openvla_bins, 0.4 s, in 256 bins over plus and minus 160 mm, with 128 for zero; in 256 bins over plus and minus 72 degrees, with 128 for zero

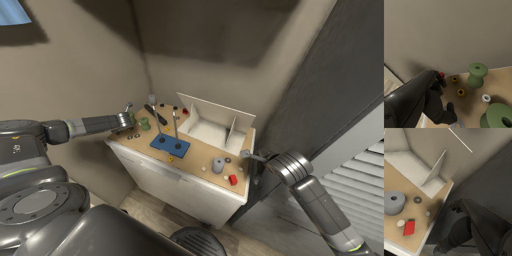R 271 167 532, 0 72 70, 39 -64 66, 96, tips 15 -12 123, 21 106 124, 4 106 125, -13 107 122, -28 104 102. L -411 1 800, 6 32 94, 98 15 -11, 25, tips 16 -19 106, 16 -75 108, 6 -44 74, -10 -40 66, -21 -39 59. Base. Head 23 44. Camera 1480, 0 -72 -70

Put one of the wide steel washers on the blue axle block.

128 128 128 128 128 128 255 128 128 128 128 128 128 128 128 128 128 128 128 128 128 128 147 147 142 128 146 144 68 128 128 128 128 128 128 128 128 128 128 128 128 128 128 128 128 128 128 128 128
